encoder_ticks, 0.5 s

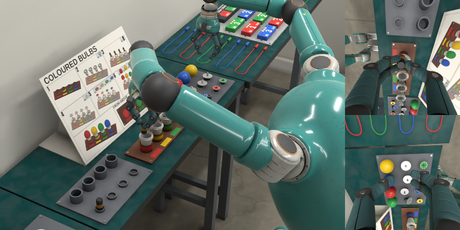R joints 111 88 -70 82 100 -97 -158, 557 -416 113, 1 0 -100, -100 1 -1, 34, tips 0 -26 145, 12 25 147, -12 25 147. L joints 149 55 -110 91 -58 77 56, 534 102 128, -1 1 -100, 100 -2 -1, 9, tips 0 13 145, 12 -12 146, -12 -14 147. Torso joints 350. Base. Camera -173 1337 1143, 36 -74 -57, -89 -45 2
3307,3046,1254,2986,3184,950,256,34,0,-26,145,12,25,147,-12,25,147,3743,2671,795,3087,1391,2928,2680,9,0,13,145,12,-12,146,-12,-14,147,350,0,0,2048

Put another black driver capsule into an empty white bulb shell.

3307,3046,1255,2987,3184,950,257,34,0,-26,145,12,25,147,-12,25,147,3723,2518,826,2980,1411,2920,2729,0,0,5,142,12,-7,144,-12,-7,144,350,0,0,2048
